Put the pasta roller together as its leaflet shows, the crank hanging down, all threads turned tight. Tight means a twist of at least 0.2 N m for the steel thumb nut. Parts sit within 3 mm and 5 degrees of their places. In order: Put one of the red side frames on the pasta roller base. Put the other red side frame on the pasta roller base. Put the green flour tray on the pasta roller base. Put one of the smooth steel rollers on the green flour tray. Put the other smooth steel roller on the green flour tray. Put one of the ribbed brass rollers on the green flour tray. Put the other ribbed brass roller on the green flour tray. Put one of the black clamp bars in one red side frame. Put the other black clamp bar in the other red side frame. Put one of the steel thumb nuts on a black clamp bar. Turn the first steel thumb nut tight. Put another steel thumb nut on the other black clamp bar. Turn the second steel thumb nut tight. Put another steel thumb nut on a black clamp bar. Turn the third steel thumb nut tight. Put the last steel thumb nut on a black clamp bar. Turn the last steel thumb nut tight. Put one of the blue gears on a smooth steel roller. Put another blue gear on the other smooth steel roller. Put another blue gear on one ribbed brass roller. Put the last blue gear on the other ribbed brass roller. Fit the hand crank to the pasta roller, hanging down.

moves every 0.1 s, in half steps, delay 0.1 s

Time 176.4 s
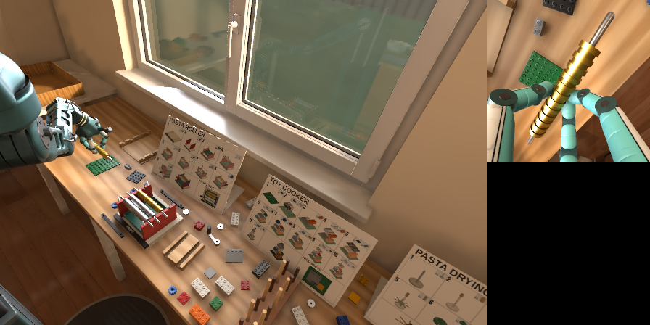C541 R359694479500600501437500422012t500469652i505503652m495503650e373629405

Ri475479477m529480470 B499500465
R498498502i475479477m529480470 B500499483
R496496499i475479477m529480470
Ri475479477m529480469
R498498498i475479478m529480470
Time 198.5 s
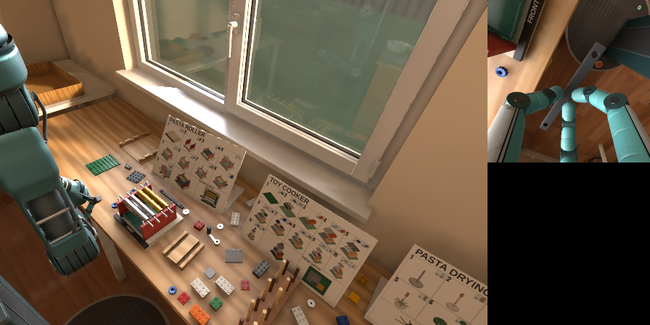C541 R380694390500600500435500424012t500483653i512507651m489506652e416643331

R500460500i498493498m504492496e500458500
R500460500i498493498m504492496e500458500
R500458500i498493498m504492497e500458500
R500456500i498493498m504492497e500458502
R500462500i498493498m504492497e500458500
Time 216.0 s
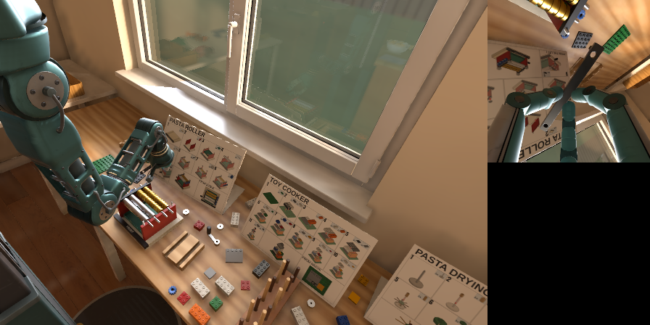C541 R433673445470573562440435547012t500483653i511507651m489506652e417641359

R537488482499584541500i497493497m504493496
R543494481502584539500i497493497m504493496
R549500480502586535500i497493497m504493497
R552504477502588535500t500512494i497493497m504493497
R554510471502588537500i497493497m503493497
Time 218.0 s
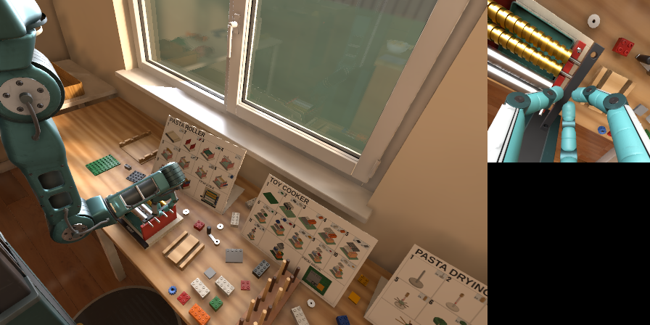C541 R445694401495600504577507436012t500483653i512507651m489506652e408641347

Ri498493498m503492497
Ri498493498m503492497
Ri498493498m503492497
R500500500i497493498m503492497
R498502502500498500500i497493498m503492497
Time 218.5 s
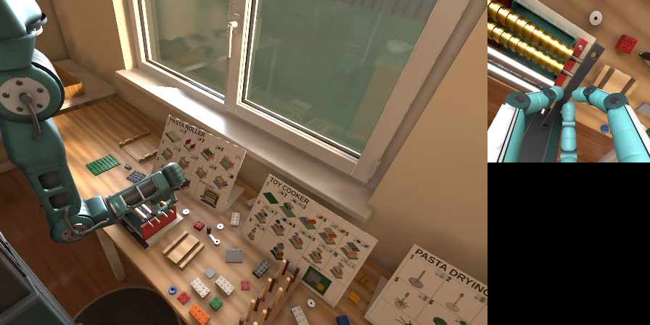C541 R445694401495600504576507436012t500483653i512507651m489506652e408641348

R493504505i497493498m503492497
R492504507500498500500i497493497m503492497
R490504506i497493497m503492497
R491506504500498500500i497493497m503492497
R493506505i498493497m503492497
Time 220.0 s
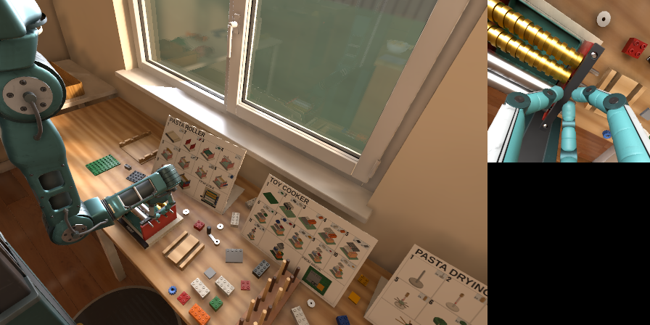C541 R442700403497600502578504437012t500483653i512507651m489506652e408641346

R500508500i498493497m503492497
R500508500502498500500i498493498m503492497
R500506500503500503500i498493498m503492497
R500504500i498493498m503492497
Ri497493498m503492497
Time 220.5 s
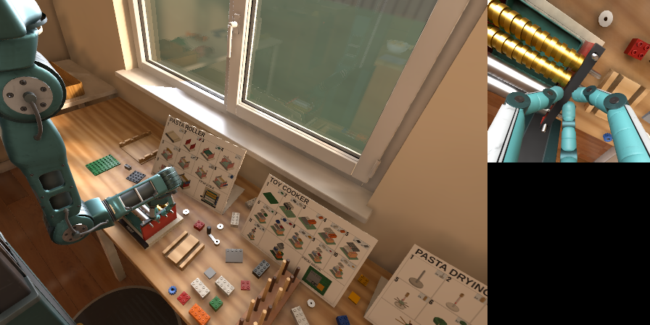C541 R442701403496600503578505437012t500483652i512507651m489506652e408641347

Ri497493498m503492497
Ri498493498m503492497
Ri498493498m503492497
Rt500509496i498495498m503495498
Rt500503499i499498500m501498500
Rt500499500i501500500m499500500
Rt500499500i501501500m499501500
Rt500498500i502501500m498501500
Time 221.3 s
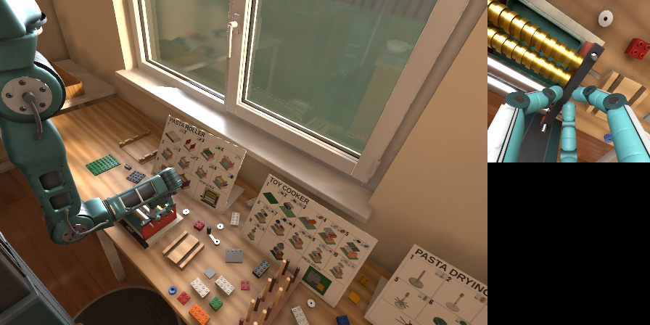C541 R442701403496600503578505437014t500482653i512507652m488507652e408641347

Rt500498500i503502500m497501500
Rt500495499i507504500m493504500
R498502500t500494500i508504501m492504501
Rt500494500m494504501
Rm494503501
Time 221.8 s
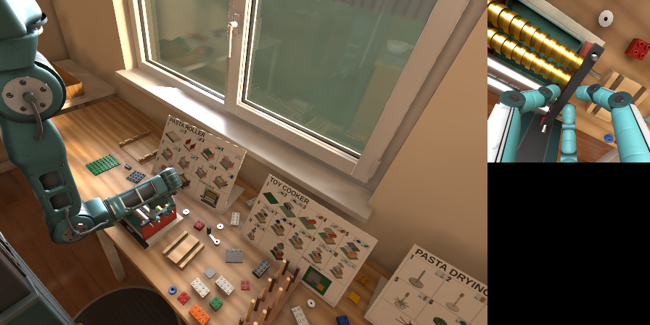C541 R442702403496600503578505437026t500476652i518510651m483510651e408641347

R500500500i503502501m495503501
R500486500t500501500
R502470500t500502499i499499500m502499500
R514456501500512500500t500506498i493496497m508495497
R530452503500528500500t500508497i489494495m512493495
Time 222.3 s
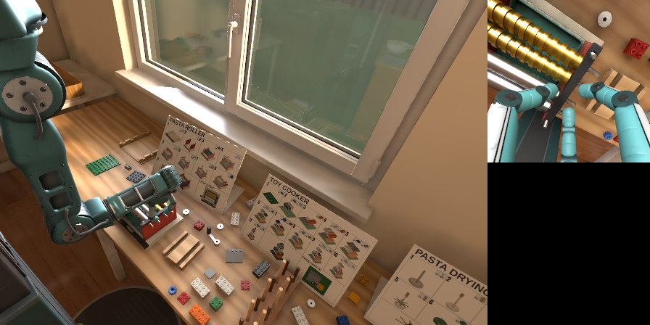C541 R442697403496600503577505436030t500475652i520511652m480512652e408641347

R557470509498546500500t500499501i501500501m499501501
R583492512496562499500t500497502i505503503m494503503
R601514514496570499500
R609528516498574500500
R613540517498574500500
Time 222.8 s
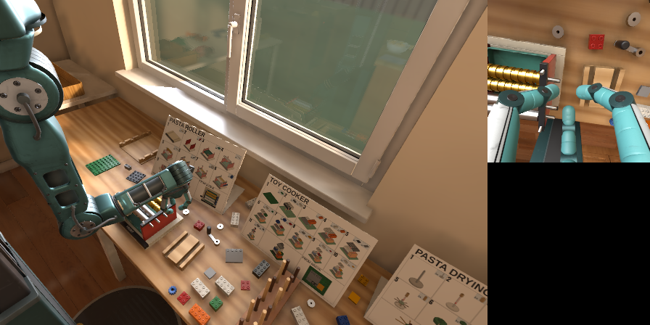C541 R459693405497600503541503409028t500476652i519511652m481511652e413641351

R613546515497574497500
R610552514497574497500
R601556514497572497500
R583552512497560497500
R563544510499546496500
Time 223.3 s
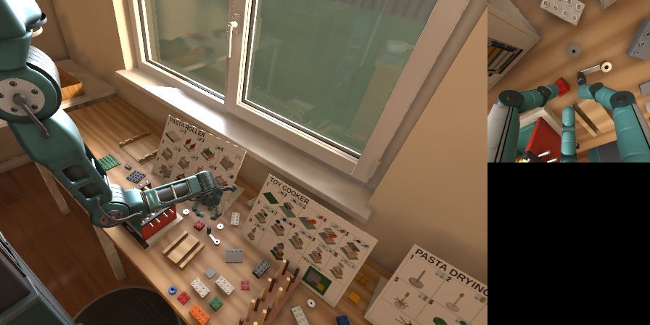C541 R491707410498600501468500405030t500476652i520511653m480511653e431639361

R538534506499532496500
R516524501498520498500
R506512501
R500504500500502498500
hold
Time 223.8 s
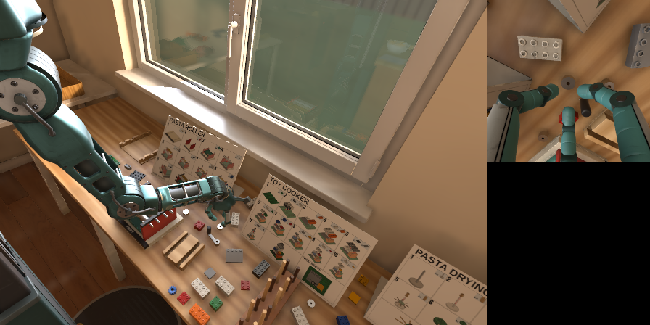C541 R499714411500600500449500414030t500476652i520511653m480511653e435637364

hold
R500522502t500498500i503502500m497501500
R498542502t500497500i504502500m496502500
R498548502t500497500
R502544502
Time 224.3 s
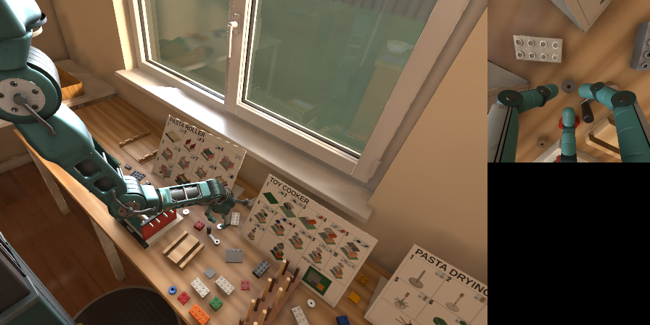C541 R498720411500600500449500414035t500474652i522513653m478513653e437637365

R500536500
R500524500
R500512500
R500504500
hold
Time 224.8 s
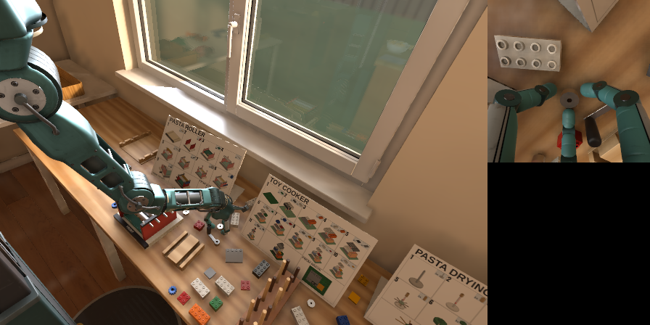C541 R498727412500600500449500414037t500473652i523513653m476514653e441635367

hold
Rt500505500i496497500m504497500
hold
Rt500505500
R500500500t500505500i495497500m505497500
Rt500505500
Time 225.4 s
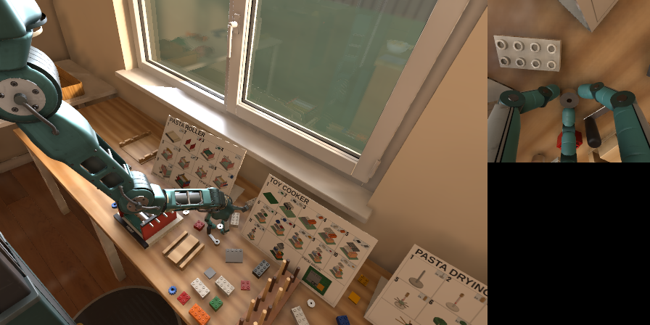C541 R498727411500600500449500414029t500478652i520511653m480512653e440635367

Rt500505500i496497500m505497500
Rt500500499i499500500m505497500
Rt500502499i498499499m502499499
Rt500506497i492496496m506496496
Rt500511496i487492494m511494494
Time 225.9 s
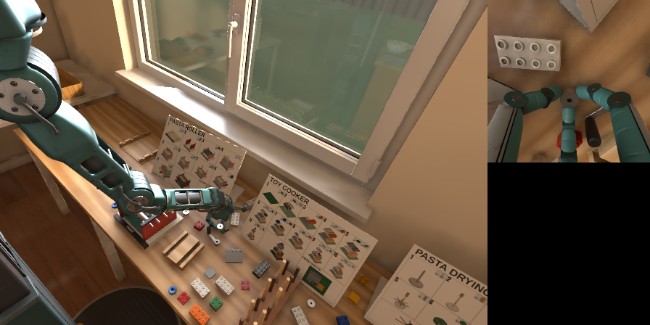C541 R498727411500600500449500414022t500481652i518510653m484509653e440635367

Ri487492494m511493494
hold
R500492500i487492493
R500478500498500498500
R497468503494488490500t500510496i487492493m511494494
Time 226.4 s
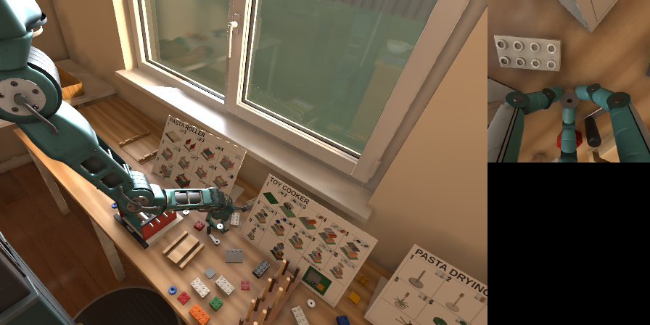C541 R498726411500600500449500414019t500482652i517510653m485509652e439636367

R494464511486468479500
R489464520478452469500i486492493m512493494
R488464526474442461500t500510495
R485464530473436457500i486491492
R485464530473434455500t500511495i486491492
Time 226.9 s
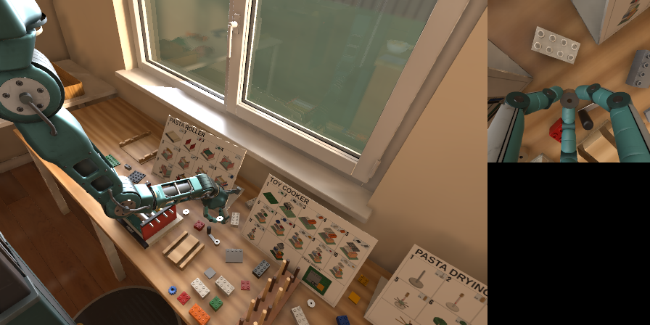C541 R497716416529595489484493402019t500483652i517510652m485509652e428639364

R485466530473432455500
R487466530473432455500
R487468530471432455500
R485468530471432455500
R487468530471432455500
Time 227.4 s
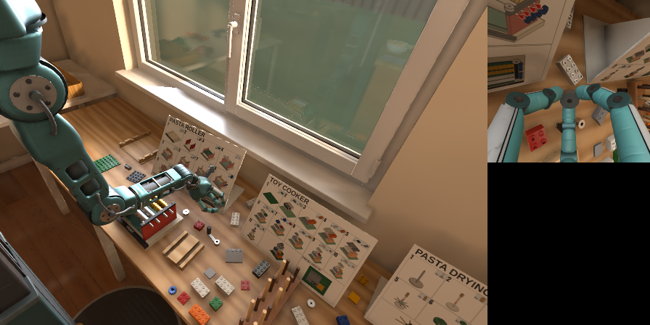C541 R494706424571571499536463415019t500483652i516509652m485509652e419641359

R488468528471432455500
R488470528471432455500
R490470528472432453500
R492470527472432453500
R492470527471432455500
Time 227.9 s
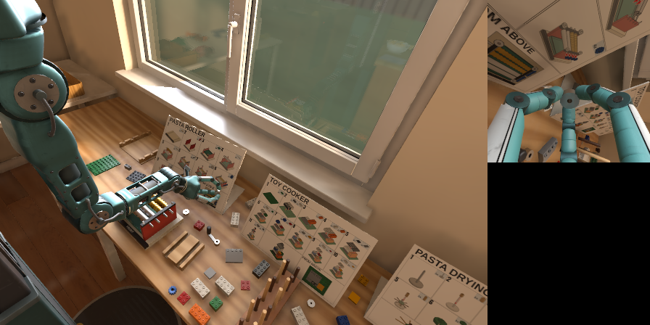C541 R491697433584540536553424461019t500483652i516509652m485509652e415641353

R492472525473434457500
R494474525473436457500
R495476521474442459500
R496480518479450465500
R497486514483460474500
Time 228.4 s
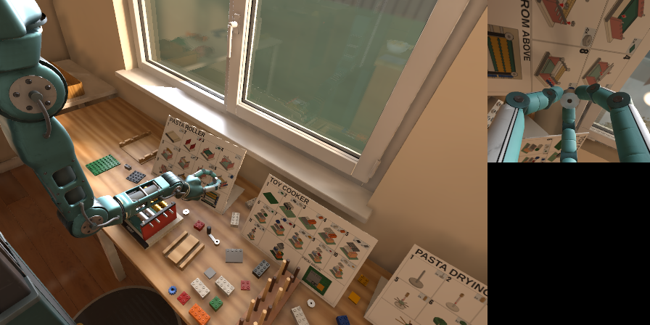C541 R489689440564523573527404507019t500483652i516509652m485509652e414641352

R498492508488472481500
R499496504492484488500
hold
hold
R500498500500500500500
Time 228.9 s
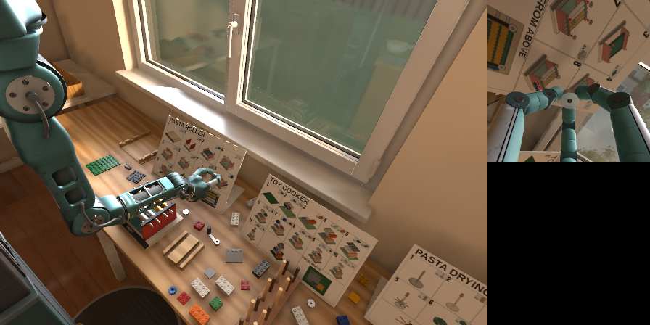C541 R488688442552522582513403519019t500483652i516509652m485509652e415641353

R500488500e500490500
R500472500e500472500
R500458500e500460500
R500452500e500458500
R500454500e500458500
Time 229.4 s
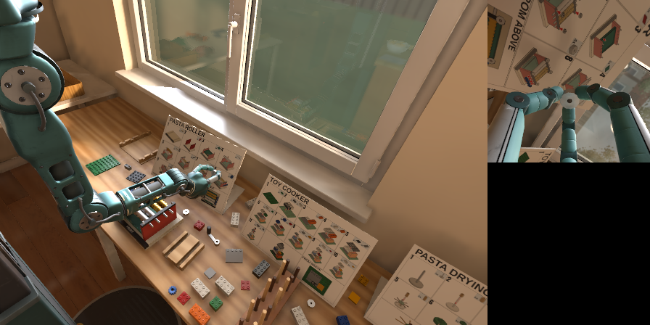C541 R488682442552522582512403519019t500483652i516509652m485509652e415636353

R500462500e500458500
R500476500i486490492m513494493e502464502
Ri486490492m513494493
Ri486490492m513494494
Ri486490492m512494494
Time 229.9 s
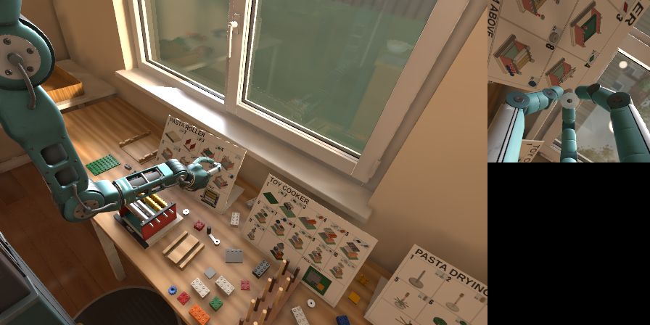C541 R488674442552523582513403519019t500483652i516509652m485509652e415627353

Ri486490492m512494494
Ri486490492m513494494
Ri486490492m513494494 B497500500
Ri486490492m513494494 B488500500
Ri486490492m513494494 B474500500
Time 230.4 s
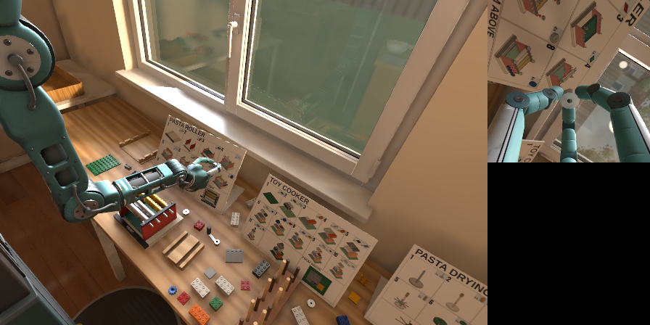C541 R488674442552523582513403519019t500483652i516509652m485509652e415627352

Ri486490492m513494494 B460500501
Ri486490492m513494494 B450500501
Ri486490492m513494494 B443500501
Ri486490492m513494493 B440500501
Ri486490492m513494493 B441500501
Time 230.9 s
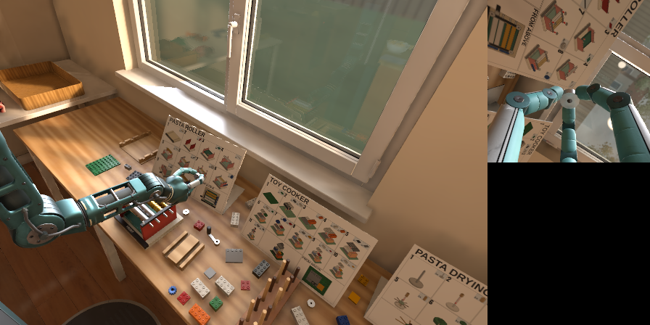C541 R471673422552522582512403519019t500483652i516509652m485509652e401627336

Ri486490492m513494493 B446500501
Ri486490492m513495494 B454500500
Ri486490492m512495494 B467500500
Ri486490492m512495494 B481500500
Ri486490492m512495494
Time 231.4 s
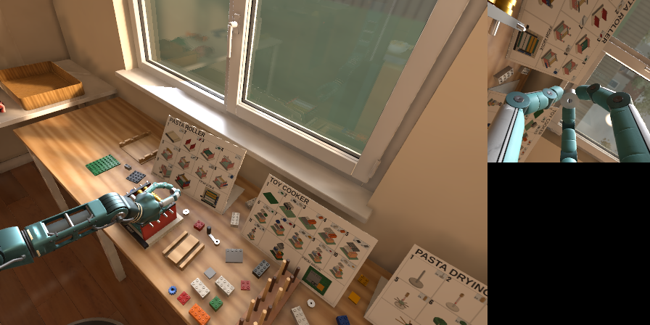C541 R455673402552522582512402518019t500483652i516509652m485509652e382627314

Ri486490492m513495494
Ri486490492m513495494
Rt501510495i486490492m512495494
Rt501510495i486490492m512495494
Ri486490492m512495494
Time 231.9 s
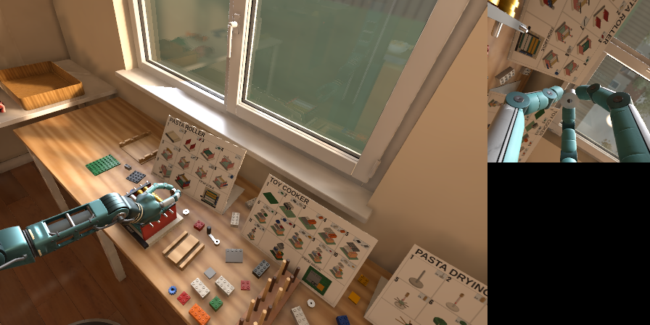C541 R456674404552523582512403519019t500483652i516509652m485509652e382627314

Rt501511495i486490492m512495494
Rt501511495i486490492m512495494
Rt501510495i486490492m512495494
Rt501510495i486490492m512495494
R498492498498496498500t501510495i486490492m512495494
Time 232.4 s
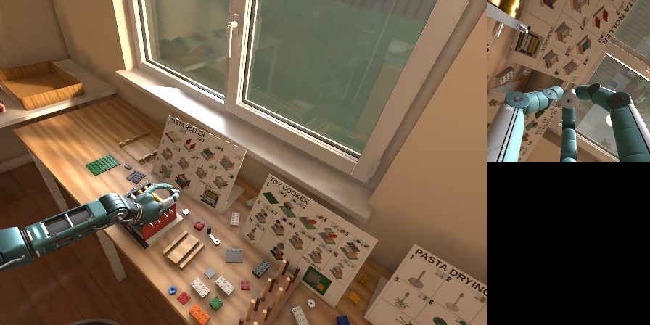C541 R456674404552523582513403519019t500483652i516509652m485509652e382627314

R497478495494486490500t501510495i486490492m512495494
R495468495487472483500t501510496i486490492m512495494
R491470494480456471500t501510496i486489492m512495494
R485480493473444463500t501510496i486489492m512495494
R482492490470438459500t501511495i486489492m512495494
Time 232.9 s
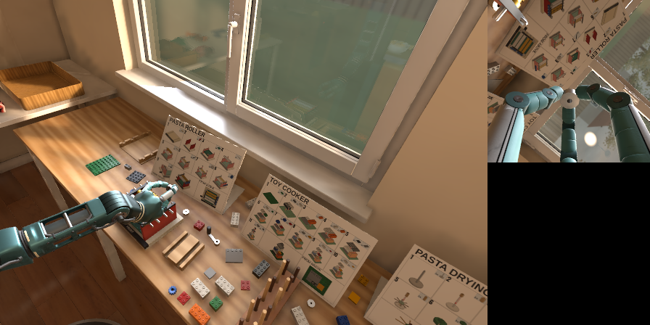C541 R453668402534526591490405531019t500482652i516509652m485509652e382627313

R480500489469434456500t501511495i486489492m512495494
R478508489467430454500t501511495i486489492m512495494
R477514491467428454500t501511495i486489491m512495494
R477518491467430454500t501511495i486489491m512495494
R475520490467430456500t501511495i486489491m512495494
